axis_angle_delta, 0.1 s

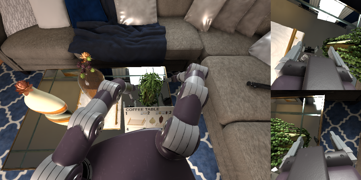R 540 -508 112, 54 8 -84, 1 -100 -9, 94. L 561 -138 107, 51 -14 -85, -13 -99 8, 94. Base. Camera 9 -24 980, 51 -16 -85, -30 -95 0

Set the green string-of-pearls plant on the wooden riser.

right position: -0.2 0.1 -0.5; rotation: -0.23 0.55 -0.81 0.8
left position: 0.0 0.0 0.0
base: 0.0 0.0 0.0
